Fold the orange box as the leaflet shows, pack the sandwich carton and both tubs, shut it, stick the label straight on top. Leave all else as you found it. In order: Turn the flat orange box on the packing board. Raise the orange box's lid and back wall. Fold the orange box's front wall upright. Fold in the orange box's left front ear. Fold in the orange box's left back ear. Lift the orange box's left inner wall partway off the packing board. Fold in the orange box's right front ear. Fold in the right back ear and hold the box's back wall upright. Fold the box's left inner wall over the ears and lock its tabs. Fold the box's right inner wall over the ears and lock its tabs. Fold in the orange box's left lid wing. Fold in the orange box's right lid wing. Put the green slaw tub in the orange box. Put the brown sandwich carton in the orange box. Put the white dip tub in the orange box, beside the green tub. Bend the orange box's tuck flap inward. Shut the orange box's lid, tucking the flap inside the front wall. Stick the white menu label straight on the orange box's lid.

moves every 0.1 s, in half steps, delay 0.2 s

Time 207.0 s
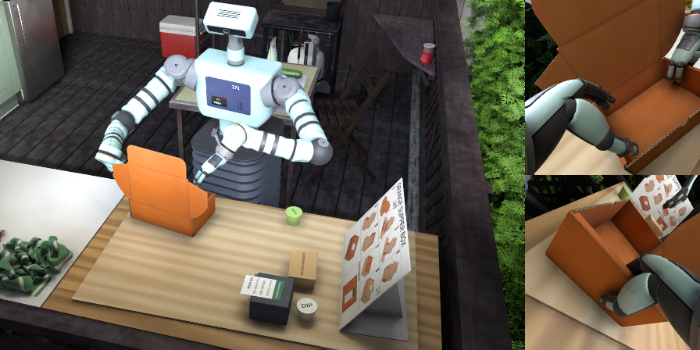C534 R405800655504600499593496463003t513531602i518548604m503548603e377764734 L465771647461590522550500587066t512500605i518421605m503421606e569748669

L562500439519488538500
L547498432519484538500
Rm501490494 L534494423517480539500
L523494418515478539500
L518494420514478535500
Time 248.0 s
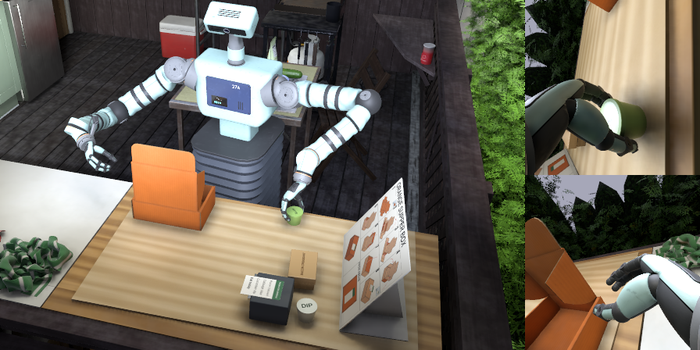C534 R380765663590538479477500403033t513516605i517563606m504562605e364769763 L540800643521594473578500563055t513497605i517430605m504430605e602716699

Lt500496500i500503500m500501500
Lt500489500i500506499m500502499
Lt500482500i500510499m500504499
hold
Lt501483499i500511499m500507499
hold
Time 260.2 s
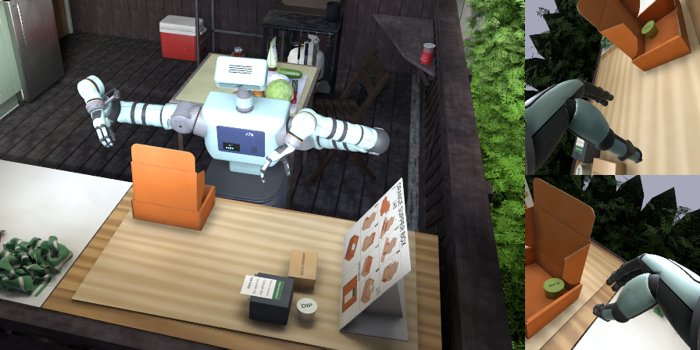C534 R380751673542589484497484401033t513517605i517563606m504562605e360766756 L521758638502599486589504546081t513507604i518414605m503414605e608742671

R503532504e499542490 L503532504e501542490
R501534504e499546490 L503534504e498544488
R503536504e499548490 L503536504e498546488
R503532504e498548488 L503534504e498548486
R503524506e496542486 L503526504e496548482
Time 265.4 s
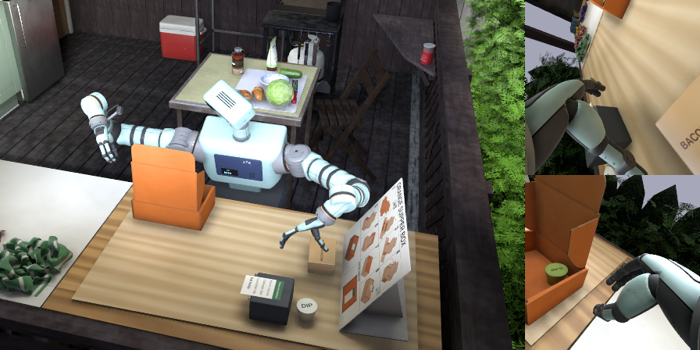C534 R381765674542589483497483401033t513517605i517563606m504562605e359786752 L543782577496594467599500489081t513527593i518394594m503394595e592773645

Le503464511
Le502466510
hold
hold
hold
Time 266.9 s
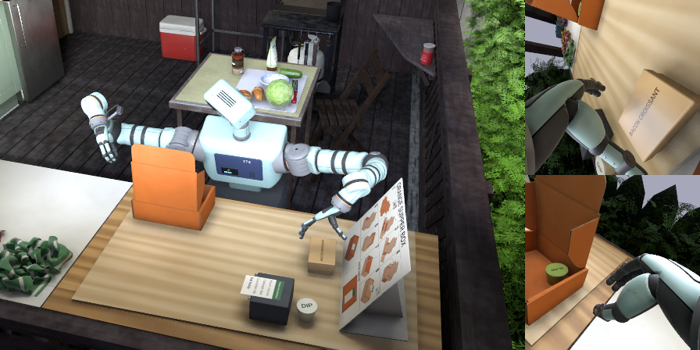C534 R381765674542589483497483402033t513517605i517563606m504562605e359786752 L560784593502589455598490485081t513527593i518394594m503394595e611761670

hold
L501538501
L503576503
L503572503
L501552501
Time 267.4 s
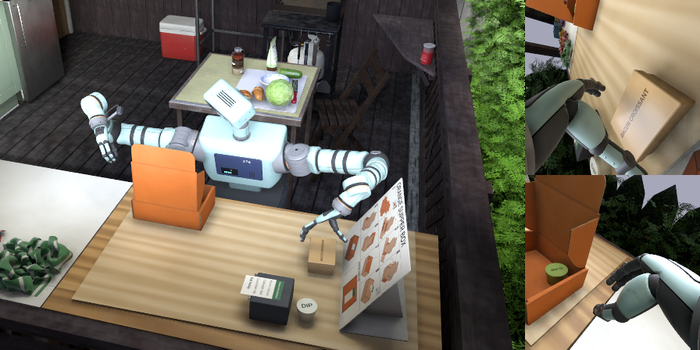C534 R381765674542589483497483401033t513517605i517563606m504562605e359786752 L561792593502590456598490485081t513527593i518394594m503394595e612763671

L501528501
hold
hold
Lt500497502i500504503m500504502
Lt500495504i500506505m500506504
Li500507504
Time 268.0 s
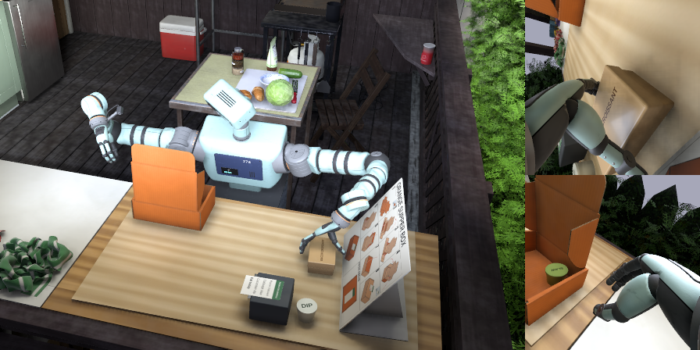C534 R381765674542589483497483401033t513517605i517563606m504562605e359786752 L561800593502590456598490485081t513527593i518394594m503394595e613764672

Li500508505m500505504
Li500507504m500505503
Lt500498501i500503502m500505503
Lt500497501i500499499m500505503
Lt500496502m500505503
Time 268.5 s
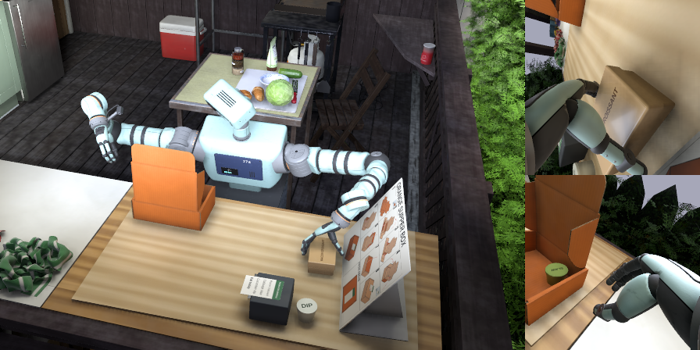C534 R381765674542589483497483401033t513517605i517563606m504562605e359786752 L561800593502590456598490485081t513522597i517404601m503402601e613764672

Lt500496503m500505503
Lt500496502m500505502
Lt500497502m500505502
Lt500494503m500505501
Lm500505500
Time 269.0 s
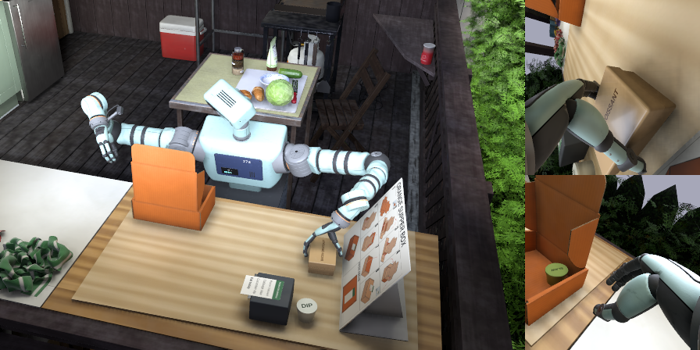C534 R381765674542589483497483401033t513517605i517563606m504562605e359786752 L561800593502590456598490485081t513517600i518403599m503409605e613764672

Lt500498501m500499500
Lt501490503i500504502m500503501
Lt501482504i500509503m500506501
Lt501477504i500512504m500509501
Lm500510500
Lt500484503m500511501
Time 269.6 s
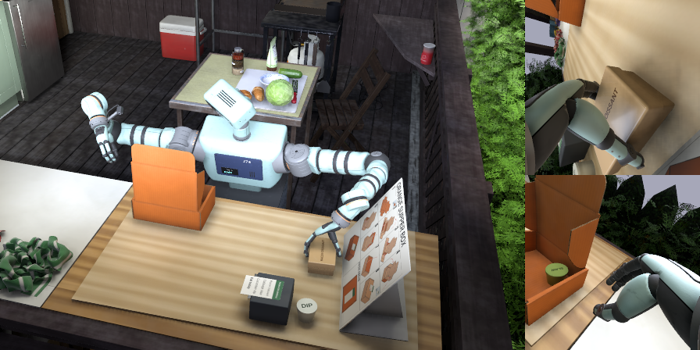C534 R381765674542589483497483401033t513517605i517563606m504562605e359786752 L561800593502590456598490485081t513509603i517407601m503412606e613764672

hold
hold
L500452500i500505502
L499404501
L497384506500502500500
L491388513e480478480
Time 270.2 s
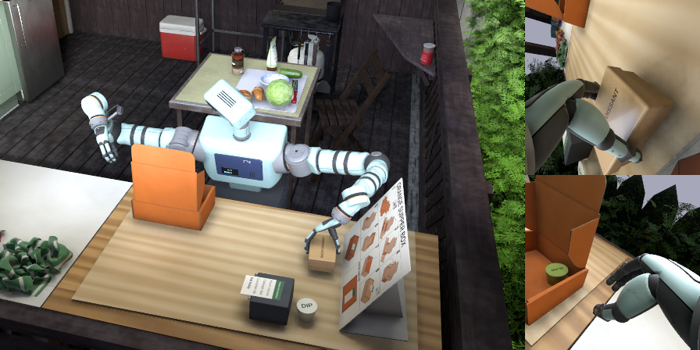C534 R381765674542589483497483401033t513517605i517563606m504562605e359786752 L561790593502590456598490485081t513508604i518408601m503412606e611763671

L467416534
L441448557499502501500
L428476572
L422492578500502500500
L421498579
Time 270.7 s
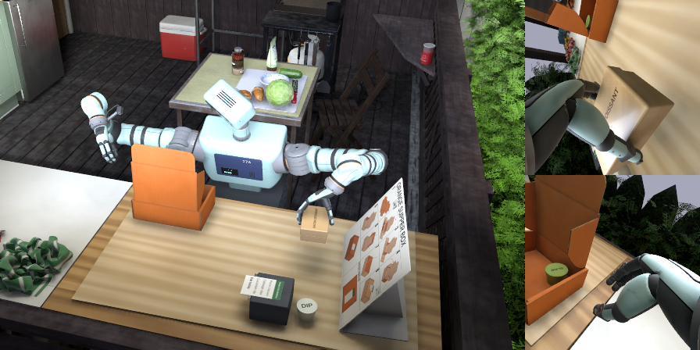C534 R381765674542589483497483401033t513517605i517563606m504562605e359786752 L549772604502589455598490483081t513509603i518408601m503412606e610758671

L421498579
L419498578500504503500
L418500580
L421500579
L421500579501502501500
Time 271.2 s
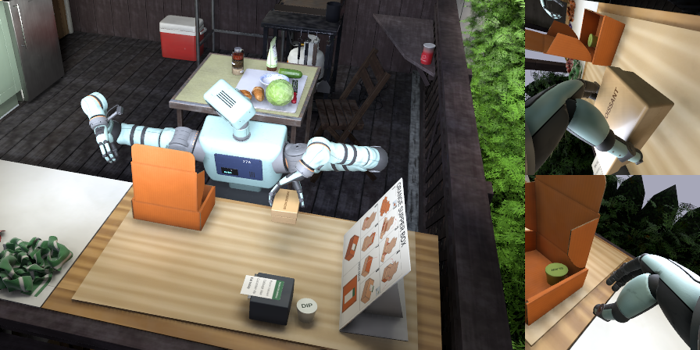C534 R381765674542589483497483401033t513517605i517563606m504562605e359786752 L529772623501589455598489482081t513509603i518408601m503412606e609757671

L418498580501504501500e459476458
L418498580
L421500579t499484503m501512501
L420500581
L420498581501504501500
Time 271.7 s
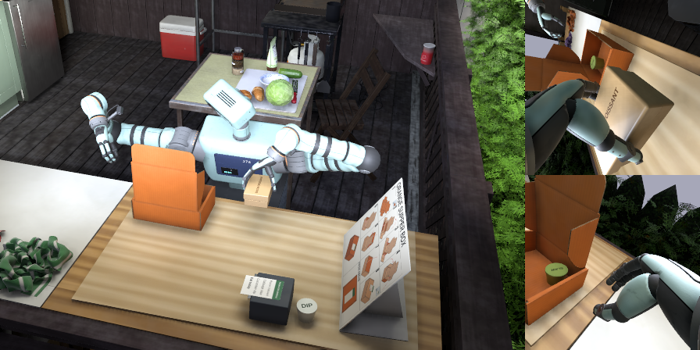C534 R380765674542589483497483401033t513517605i517563606m504562605e359786752 L507772644501589455598489481081t513509603i518408601m503412606e600751661

L418498577
L410498565
L413498546502504504500
L448498526
L485498508
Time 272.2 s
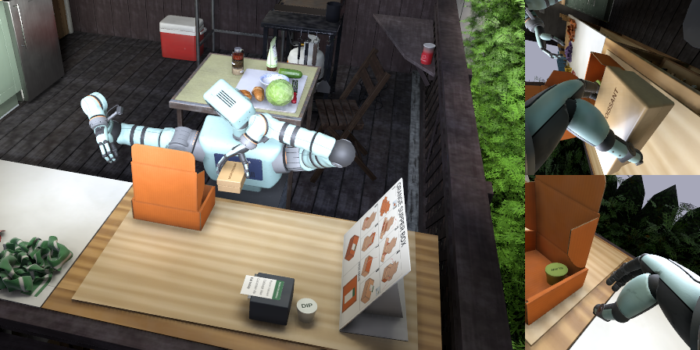C534 R380765674542589483497483401033t513517605i517563606m504562605e359786752 L481773664500589455597489479081t513509603i518408601m504412606e570737649

hold
hold
L493494496514500496500
L480492493529498494500
L468492490534496492500i500505502
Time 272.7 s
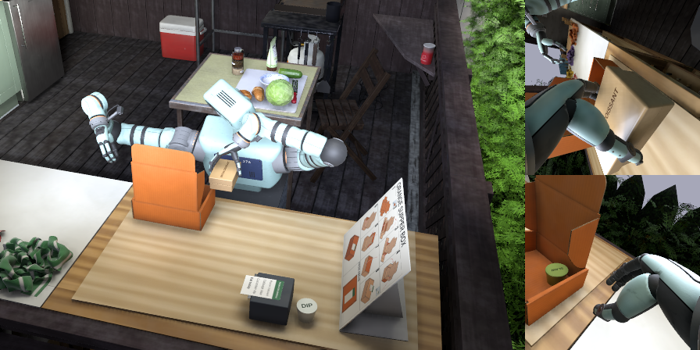C534 R381765674542589483497483402033t513517605i517563606m504562605e359786752 L479773664499590457597490478081t513509603i518408601m504412606e568737648

L458492492532498491500
L442494502522498496500
L427496510
L418496507497500503500
L422498497489502503500t500484503m500512501
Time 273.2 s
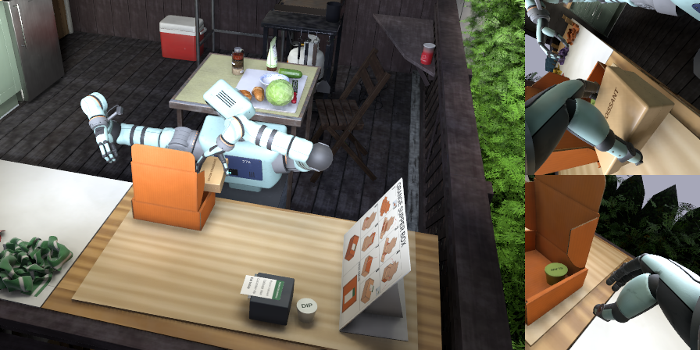C534 R380765674542589483497483401033t513517605i517563606m504562605e359786752 L464772664507598482597489478081t512509603i518408601m504412606e552738643

L438500474478502507500
L455504452468504509500
L467516447467504510500e481512494
L475530453471504509500
L486552471479502505500
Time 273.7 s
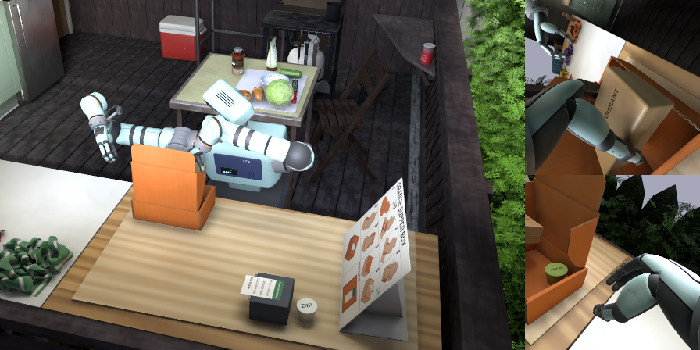C534 R380765674542589483497483401033t513517605i517563606m504562605e359786752 L448773656503594466597489477081t513509603i518408601m504412606e539738644

L497572492
L503578500
L504572501
L503556503
L503540503t500489502i500504501m500509501
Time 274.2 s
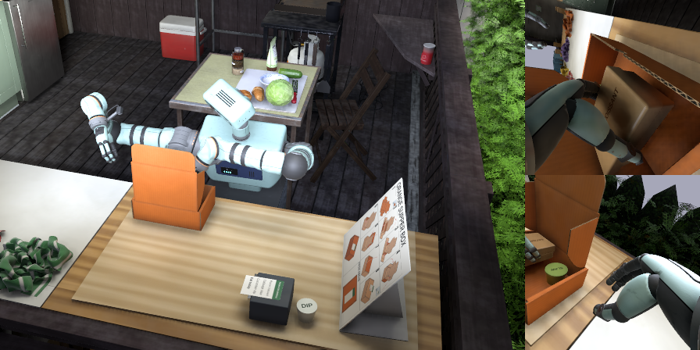C534 R380765674542589483497483401033t513517605i517563606m504562605e359785752 L445791650499589455597489478081t513509603i518408601m504412606e537746640

L503520503t500496501i500501501m500503501
L503504503t500501500i500499500m500499500
Lt500501500i500499499m500499499
Lt500501500i500499499m500498499
Li500498498m500498498
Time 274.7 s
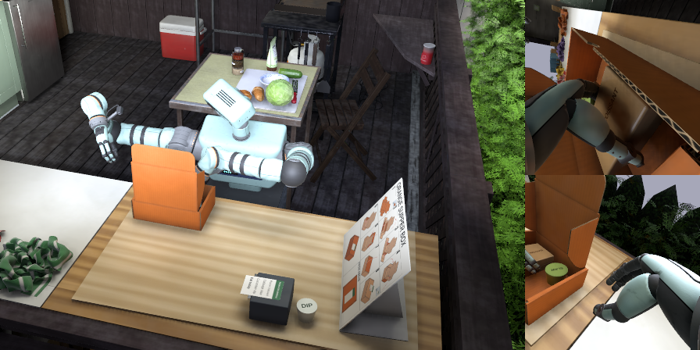C534 R380765674542589483497483402033t513517605i517563606m504562605e359785752 L445799650499589455597490478081t513512602i518405601m504411606e536751637

Lt500502499i500494496m500494497
Lt499508495i500489493m500493496
Li500492495m500495497
Lt500504497i500497499
Lt501499500i500502502
Li500504503m500499500
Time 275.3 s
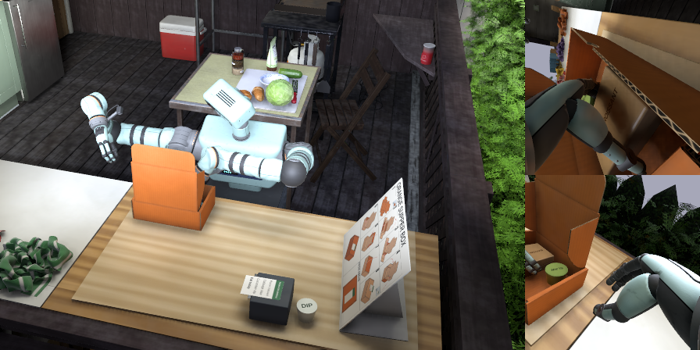C534 R380765674542589483497483401033t513517605i517563606m504562605e359786752 L445799650499589455597490478081t512520599i518396594m503403601e536751637

Li500504503
Lt501499501i500504503
Li500504503
Lt500499500
hold
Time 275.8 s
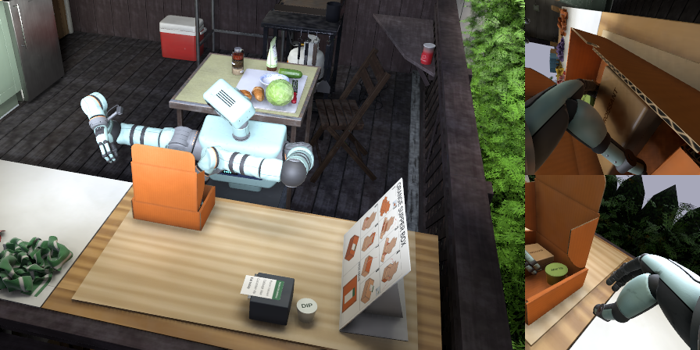C534 R380765674542589483497483401033t513517605i517563606m504562605e359785752 L445799650499589455597490478081t513519599i518400598m503402601e536751637

Lt499500500
hold
Li500501500
hold
L503490503501500501500
L503448511507500501500
L508406521517498502500t500498501i500502501m500504502
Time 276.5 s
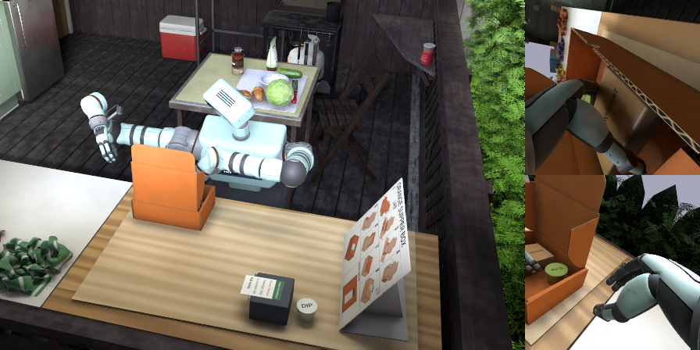C534 R380765674542589483497483401033t513517605i517563606m504562605e359785752 L445798650499589455597490477081t513518599i517403599m503402601e536751637

L532402536529492504500t500495503i500503503m500505503
L558418546534488507500
L587442532530488505500t500498501i500502501
L608462511521490503500t500498500i500503501m500501500
L616478491513494501500
